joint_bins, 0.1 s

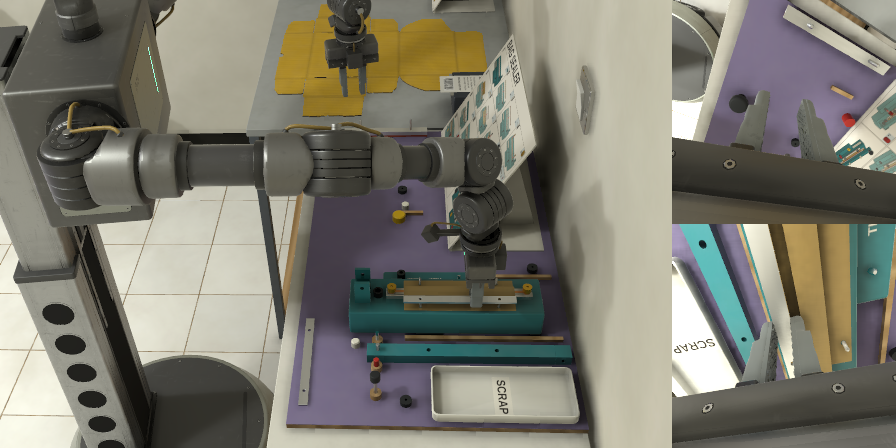R joints 92 9 -127 42 -65 28 -44, 680 -249 902, 0 0 -100, 12 99 0, 15. L joints -60 143 40 107 -54 14 70, 511 340 985, 0 0 -100, 99 11 0, 28. Torso joints 772. Base. Camera 428 -1270 1973, 1 76 -65, 100 -6 -6

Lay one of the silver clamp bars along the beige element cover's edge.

127 128 128 128 129 128 128 1 128 128 128 128 128 128 128 66 128 128 128 128
